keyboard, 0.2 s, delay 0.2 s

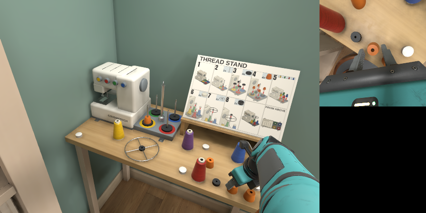R 295 593 474, -13 94 32, 92 0 38, 45. Base. Camera 632, 2 51 86, 100 -4 0

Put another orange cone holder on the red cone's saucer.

-
